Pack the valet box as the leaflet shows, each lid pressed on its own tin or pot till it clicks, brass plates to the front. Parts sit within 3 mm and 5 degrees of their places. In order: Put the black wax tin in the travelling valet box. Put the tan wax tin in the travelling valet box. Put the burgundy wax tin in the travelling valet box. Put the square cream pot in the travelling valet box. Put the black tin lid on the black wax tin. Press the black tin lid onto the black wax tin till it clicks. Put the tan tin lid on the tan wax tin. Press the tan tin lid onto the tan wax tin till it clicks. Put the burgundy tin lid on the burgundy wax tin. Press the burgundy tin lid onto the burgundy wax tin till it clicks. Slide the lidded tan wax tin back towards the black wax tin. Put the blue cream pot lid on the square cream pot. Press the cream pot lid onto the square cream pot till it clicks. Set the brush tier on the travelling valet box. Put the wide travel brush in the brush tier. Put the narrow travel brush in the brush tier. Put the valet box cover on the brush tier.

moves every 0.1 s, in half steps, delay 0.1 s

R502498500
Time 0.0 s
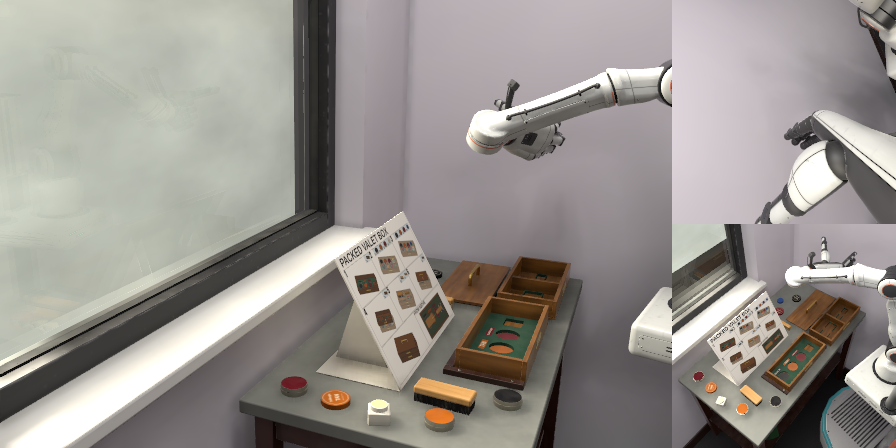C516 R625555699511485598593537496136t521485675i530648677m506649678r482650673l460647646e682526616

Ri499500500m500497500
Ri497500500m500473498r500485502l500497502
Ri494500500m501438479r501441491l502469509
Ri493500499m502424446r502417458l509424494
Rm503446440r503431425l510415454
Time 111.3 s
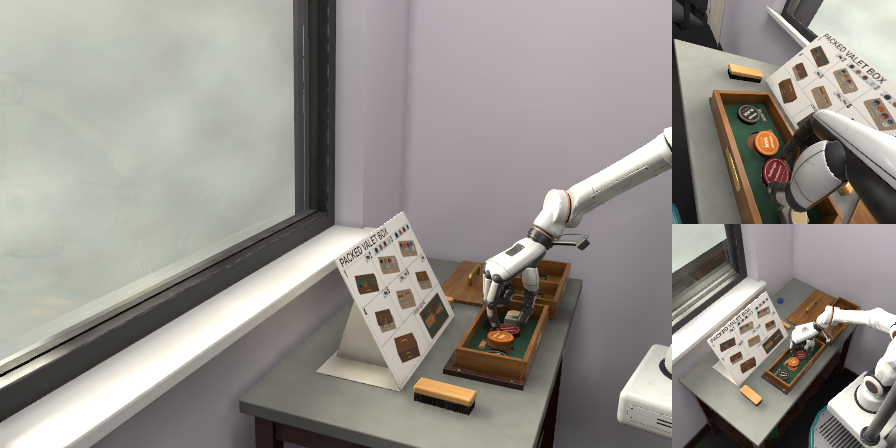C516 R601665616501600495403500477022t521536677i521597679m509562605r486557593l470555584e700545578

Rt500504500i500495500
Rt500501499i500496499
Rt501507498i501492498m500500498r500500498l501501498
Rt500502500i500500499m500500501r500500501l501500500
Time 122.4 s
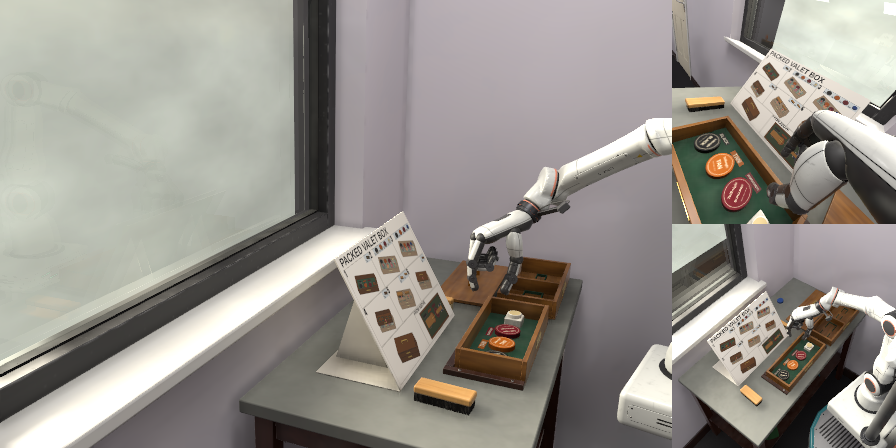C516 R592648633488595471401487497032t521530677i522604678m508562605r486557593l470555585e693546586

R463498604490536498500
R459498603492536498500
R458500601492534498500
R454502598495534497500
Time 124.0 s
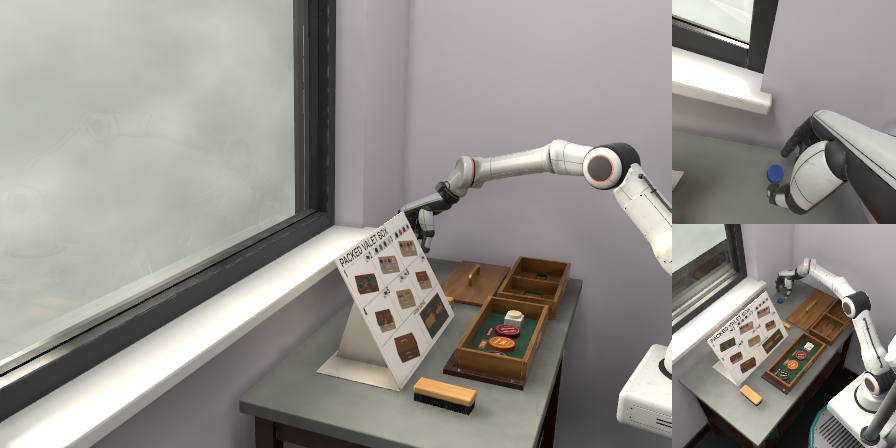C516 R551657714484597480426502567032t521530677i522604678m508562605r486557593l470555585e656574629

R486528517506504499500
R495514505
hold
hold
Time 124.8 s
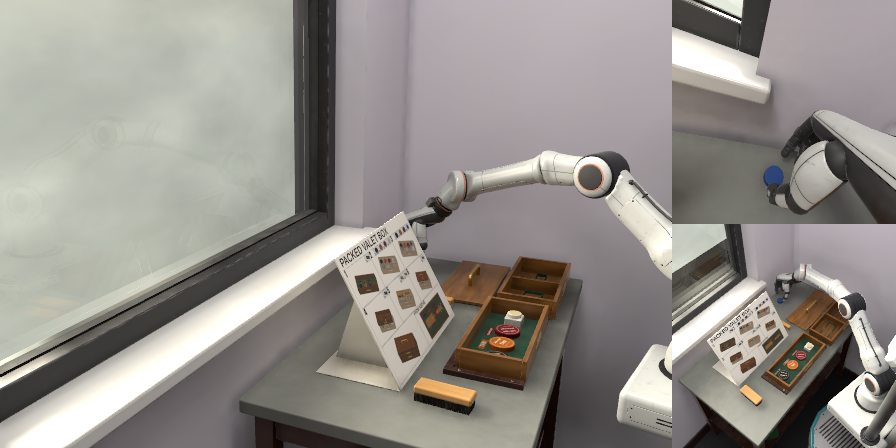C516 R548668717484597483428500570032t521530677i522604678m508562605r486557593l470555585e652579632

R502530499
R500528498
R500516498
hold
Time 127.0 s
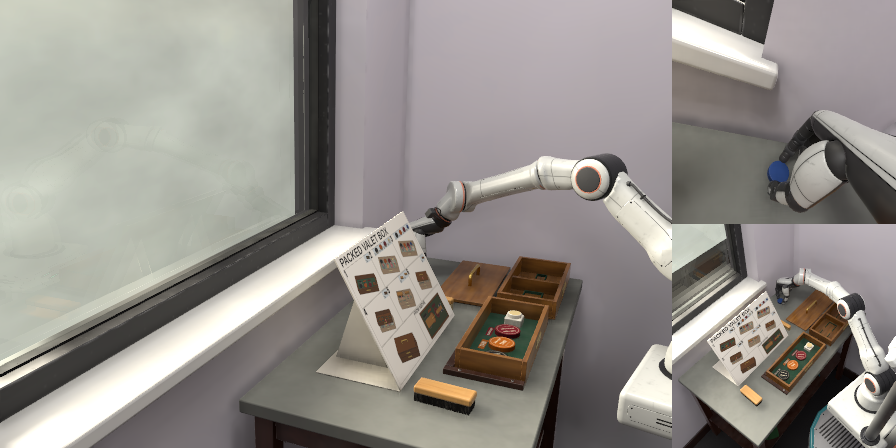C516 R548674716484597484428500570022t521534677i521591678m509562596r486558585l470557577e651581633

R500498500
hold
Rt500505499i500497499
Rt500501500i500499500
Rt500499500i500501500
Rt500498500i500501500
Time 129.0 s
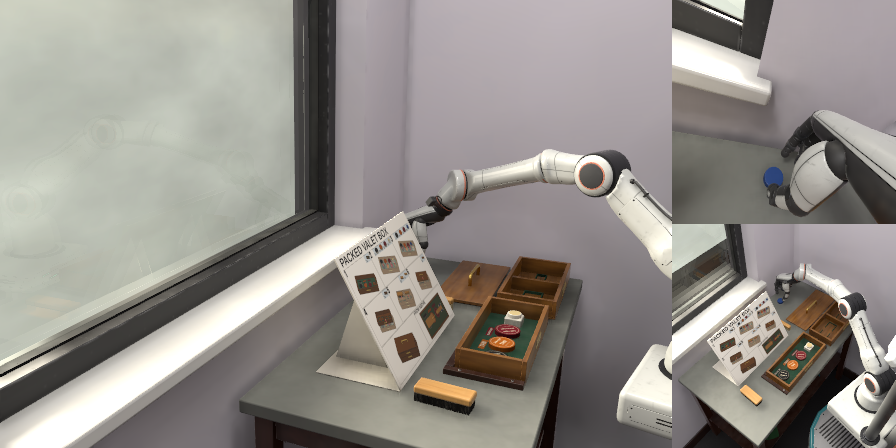C516 R548665716484597484428500570033t521529676i522604678m509562605r486558593l469555584e653578631

R502496499
hold
hold
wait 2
R503518497
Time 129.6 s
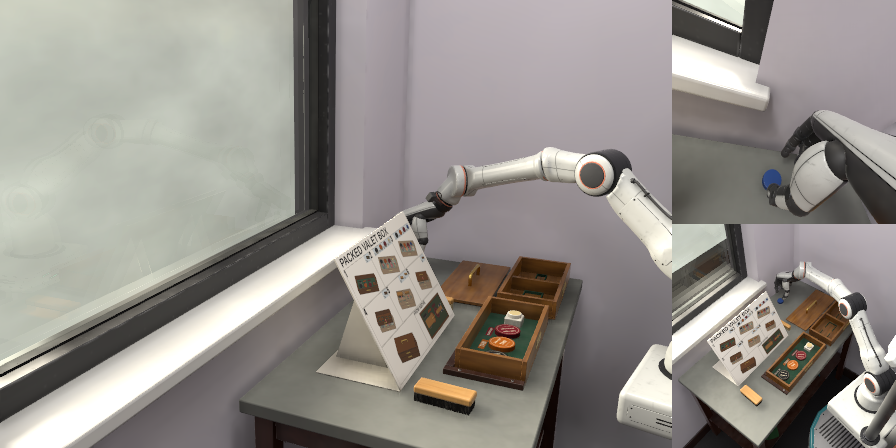C516 R548663716484597484428500570033t521529676i522604678m509562605r486557594l469555584e653578631

R503538495
R503544497
R502534499
R502528499
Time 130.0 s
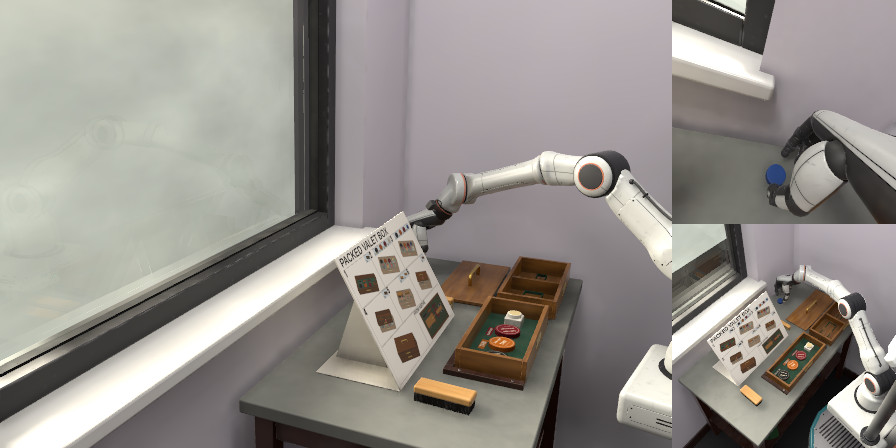C516 R548669716484597484428500570033t521529676i522604678m509562605r486557594l469555584e652579632

R502526499
R500514498
hold
hold
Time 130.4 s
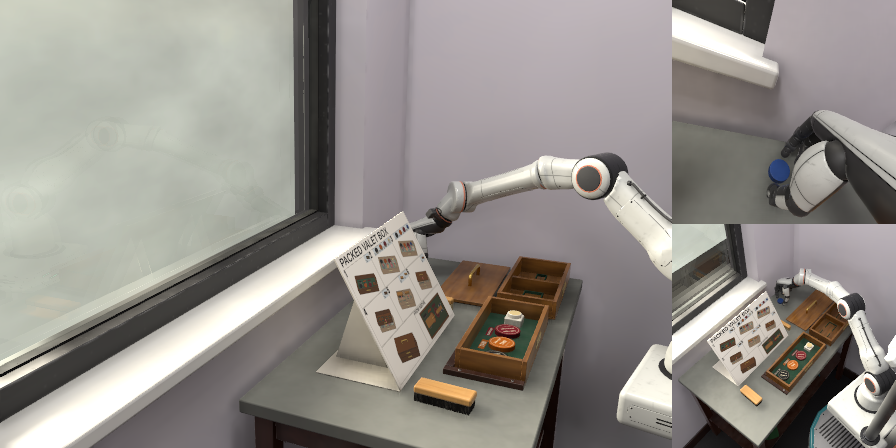C516 R548674716484597484428500570033t521529676i522604678m509562605r486557594l469555584e652580633

Rt500504501i500494500
hold
Rt500504500i499493499
Rt500506500i499493500
Rt500506500i500494500
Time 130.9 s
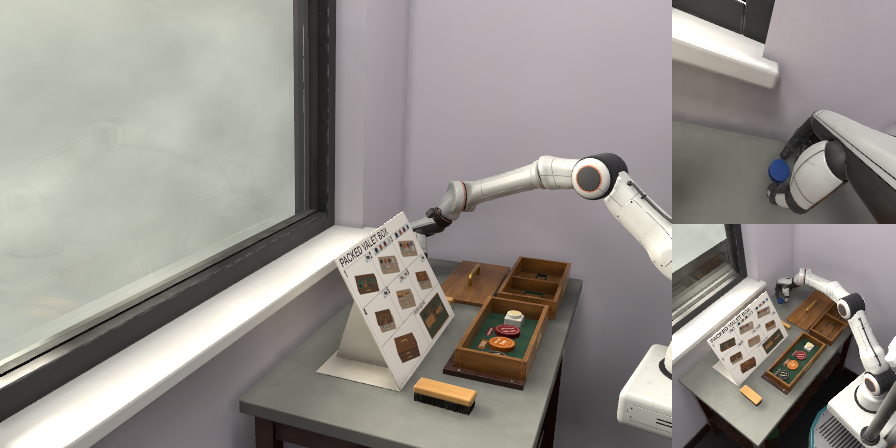C516 R549674716485597484428500570029t521530677i522599678m509562605r486557594l469555584e651580633

Rt500506500i500495500
Rt500507499i501493499
Rt500508499i500494500
Rt500504499i500498499
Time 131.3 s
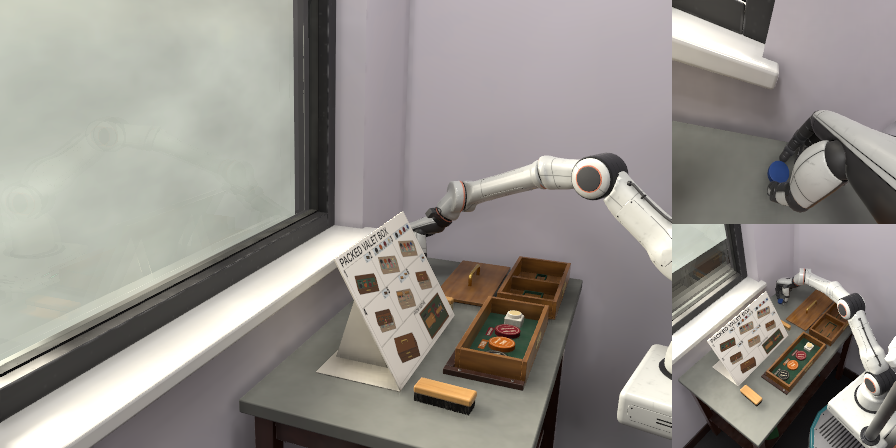C516 R549674716485597484428501570023t521533677i522592678m509562605r486557594l469555584e651580633

Rt500508498i500495498m500500497r500500497l501500498
Rm500499495r500500496l501501496
Rm500500495r500500496
Rt500508499m500500495r500500496l501501496
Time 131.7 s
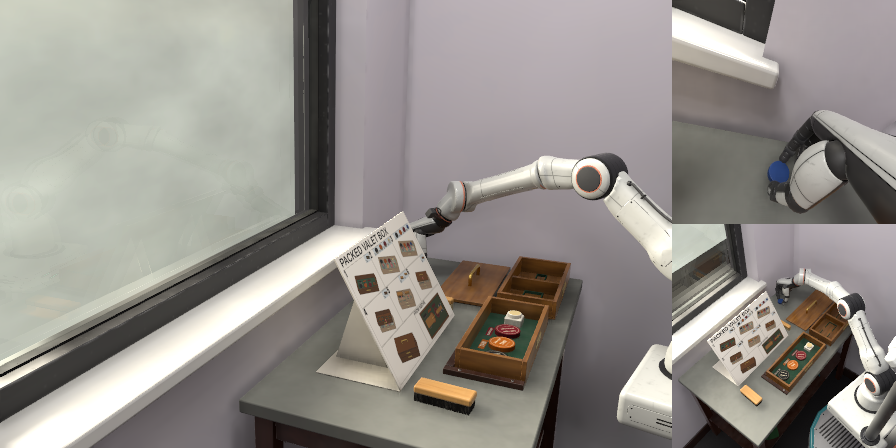C516 R549674716485597484428501570022t521533677i521591678m509562603r486557591l470556582e651581633

Rm500500496r500500496l500501497
Rm500500496r500501496l500501497
R503496497m500501496l500501498
R508480492501498502500r500501498
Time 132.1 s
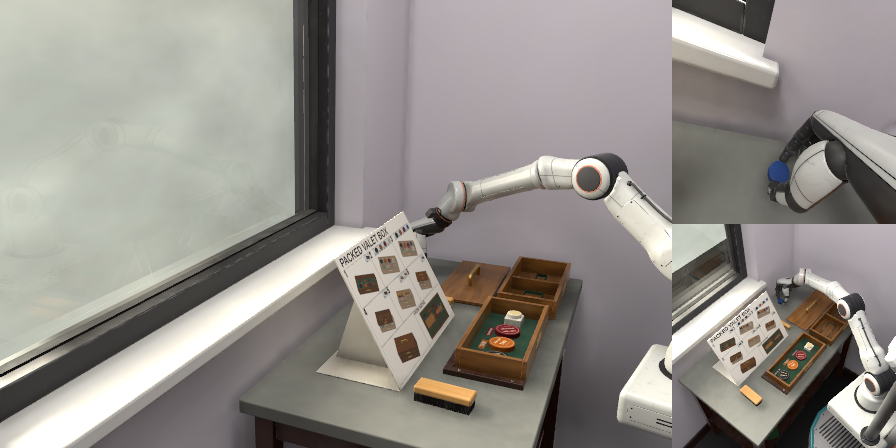C516 R549674716485597484428500570022t521533677i521591678m509562597r486557586l470557578e651580633

R520464476501494502500t500506499r499502498
R539456456500488500500t500505499i501496499m500500501r499501499
R554462439500484500500l501499501
R565472427500482500500r500500501
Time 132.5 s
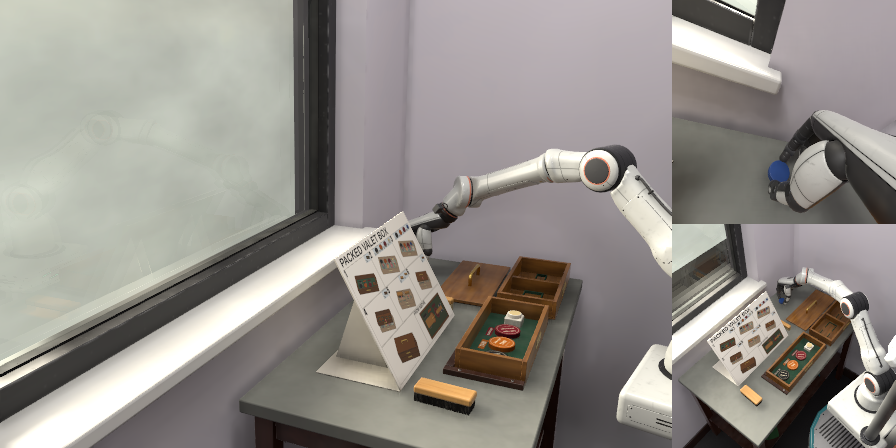C516 R553668711485597484425499566022t521534677i521592678m510563594r486559584l469558576e656574628

R569478418498480500500i500494499
R569482416497478497500t500506499
R570482414497478497500r500501499l500501499
R567482415497478497500m500500499
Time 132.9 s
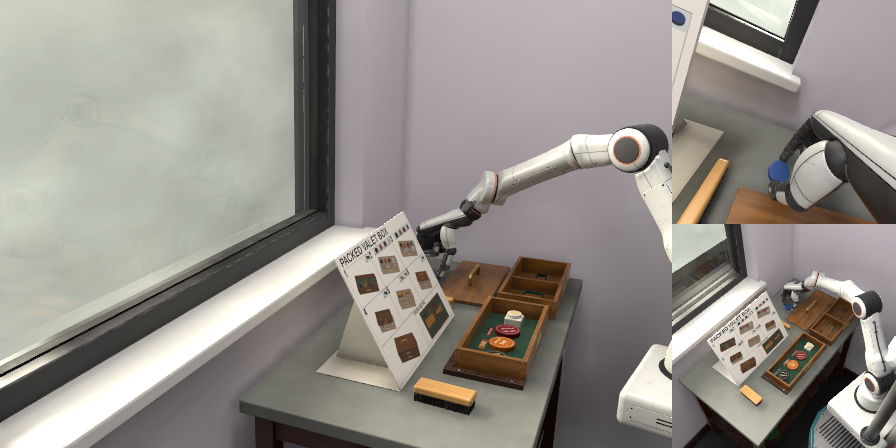C516 R567663694486598483417498555022t521535677i521592678m510563595r486559585l470557577e667560617

R564480412497476497500
R560476411497476497500
R558474409497476497500
R559474407497476497500
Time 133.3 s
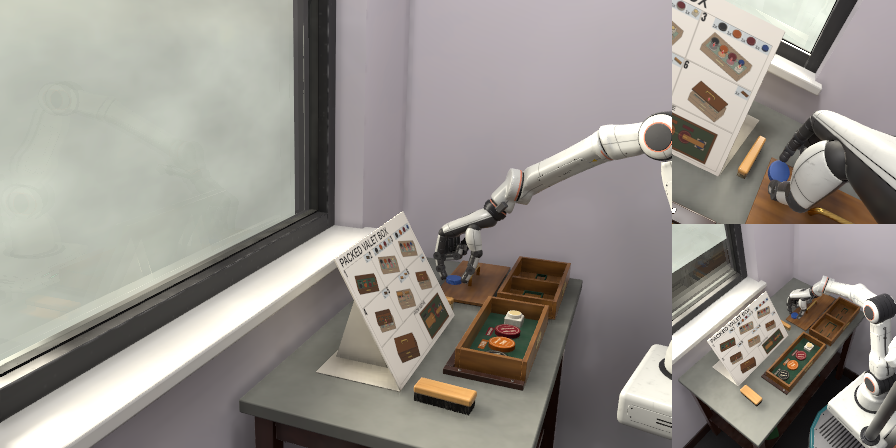C516 R580659675489598481409498542021t521535677i521592678m510563594r486559584l469558577e677552605

R558478409497476497500
R560482409497474497500
R563488414497474497500
R568492413496474499500
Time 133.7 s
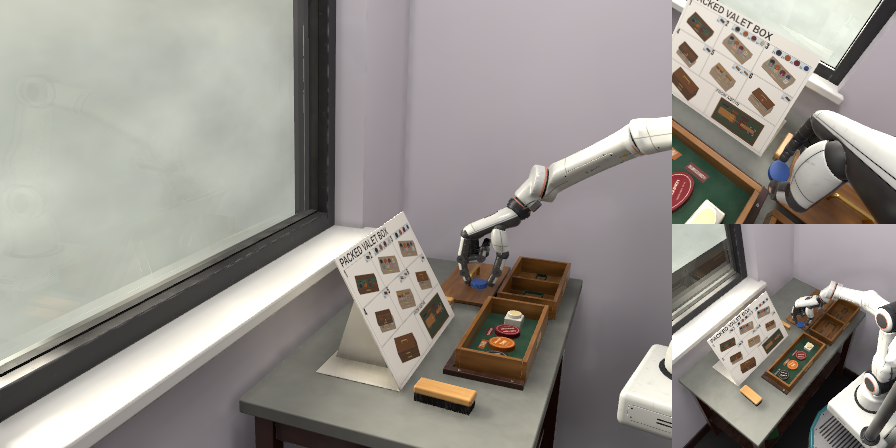C516 R593654656493598480403498526021t521535677i521592678m510563594r486559584l469558577e688547592

R564500419497474497500
R556508429497478497500
R543520448495482497500
R526528469
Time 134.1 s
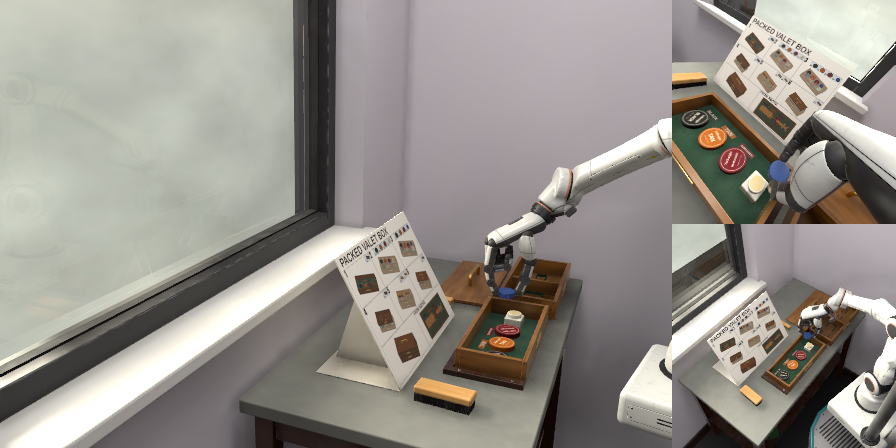C516 R606654639496598479400498509021t521535677i521592678m510563594r486559584l469558577e697545581

R512524482497494497500
R506512493t501505499r500500499
Ri501495499m499500501r499500500
Rr500500501l501499501
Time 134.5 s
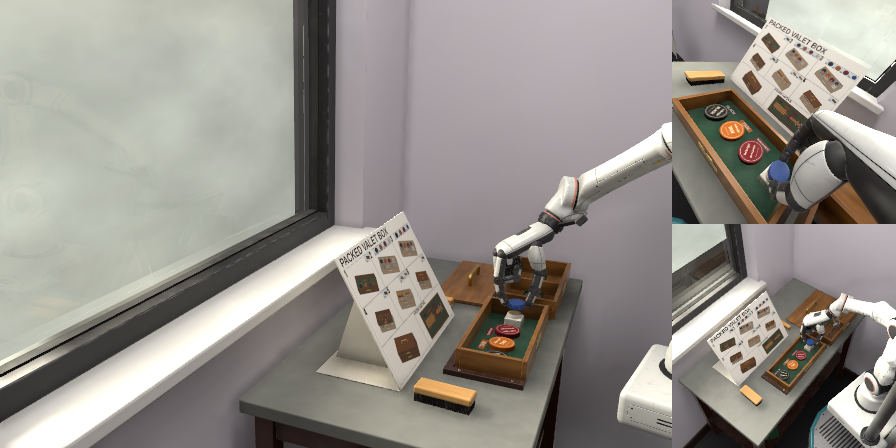C516 R609659634498597478400499504021t521535677i521592678m510563594r486559584l469558576e698545580

Rm500500502
R499502498t500504500r500500501
R495506495499500498500
R493510494
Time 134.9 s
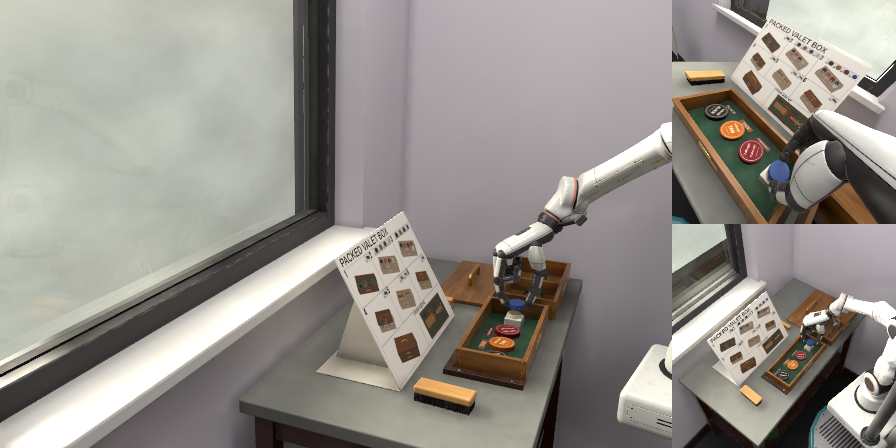C516 R609659634499597477400499504022t521534677i522592678m509563596r486559585l470557577e697545581

R497510497498500500500
R500512500
R502512500
R502512500
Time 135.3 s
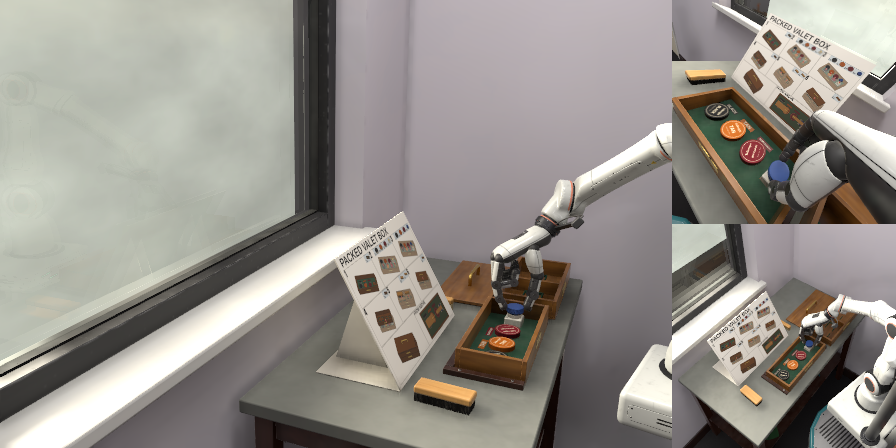C516 R608661633500597476400501504022t521534677i522592678m510563596r486559586l470557577e696545582

R502512500
R502510500
hold
hold
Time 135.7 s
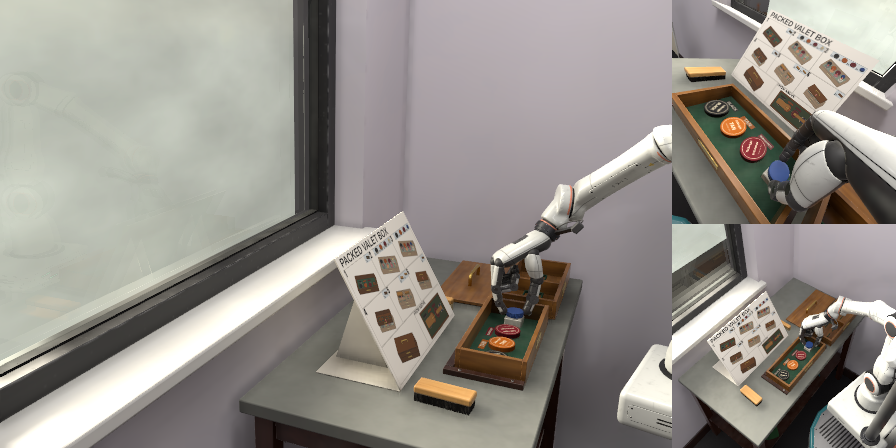C516 R608664633500597476400500504022t521534677i522592678m510563596r486559586l470557577e695546584

hold
Rt500502499i500497499
Rt501500500i500499500
Rt500499500i500501500
Rt500498500i500502500
Rt500498500i500503500
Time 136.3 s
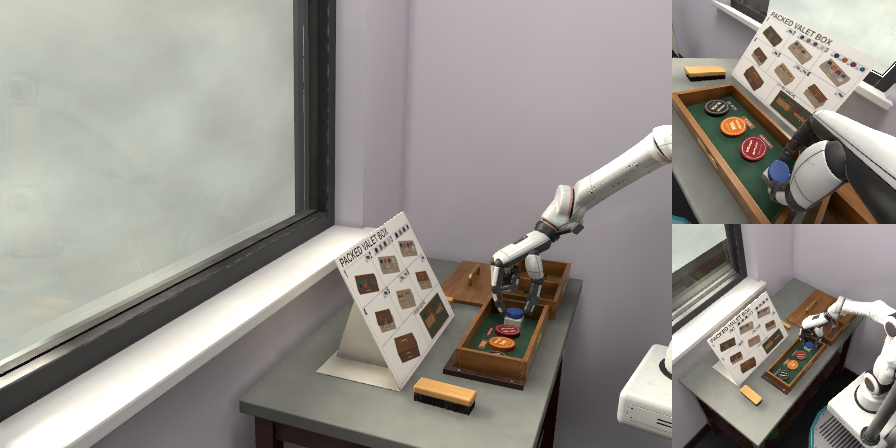C516 R609664633499597476400500504024t522533677i522593678m510563596r486559586l470557577e695546584

Rt500497500i500503500
Rt500498500i500506500m500500503r500500503l500500502
Rt500501500m500498505l501498504
Rm499498505l501499505
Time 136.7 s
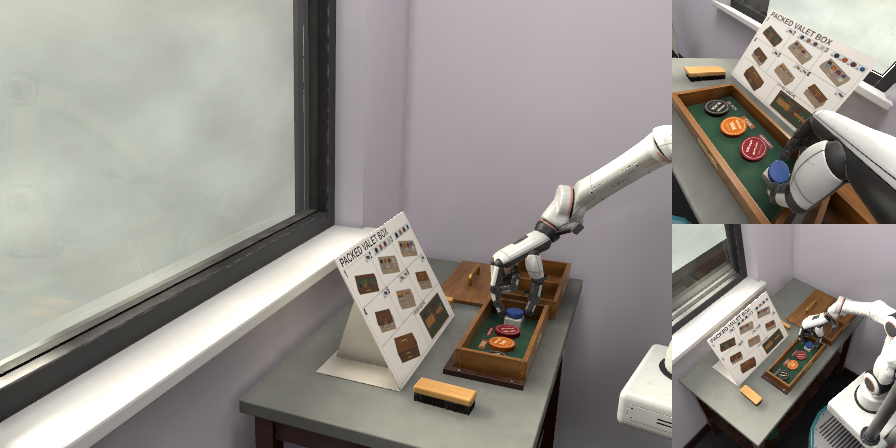C516 R609664633499597476400500504029t521530677i522599678m510563598r486559587l469557579e695546584

Rm499499505r500500503l501499504
R500494500r500500503
R500484500m500501503r500500503l500500502
R501478496r500499502
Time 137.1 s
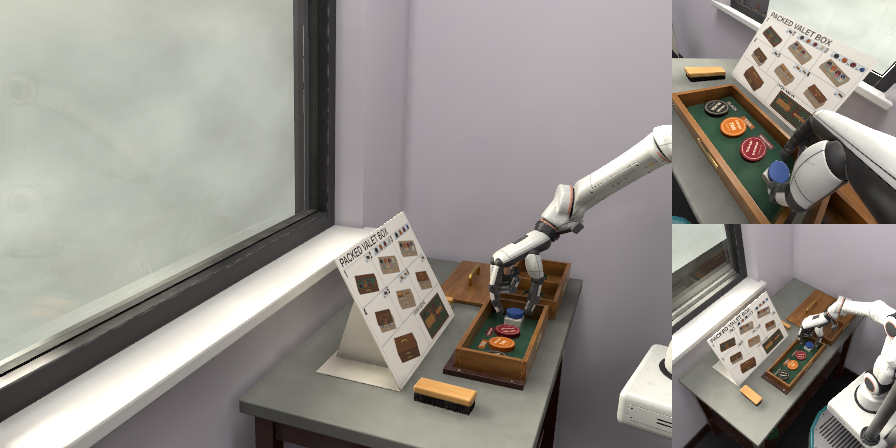C516 R608663633499597476400500504027t522532677i522601678m509561604r486559591l470555584e695546584

R502480492r500499502
R500488492
Rr500499501
hold
